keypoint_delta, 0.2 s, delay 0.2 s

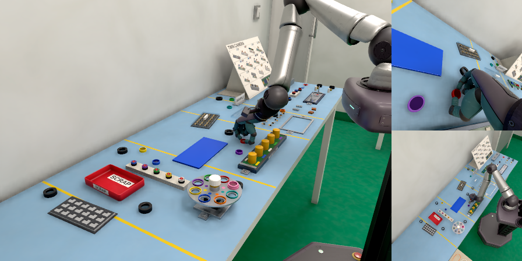R 178 516 1057, -2 100 3, -56 -3 83, 12, tips 17 27 107, 18 64 108, 6 44 74, -10 40 65, -21 39 59. Base. Camera 517, 0 41 91, 100 0 0

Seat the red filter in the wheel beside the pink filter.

R499462501494499509507500490t500503499i501494498m500500494r500500495l501501496
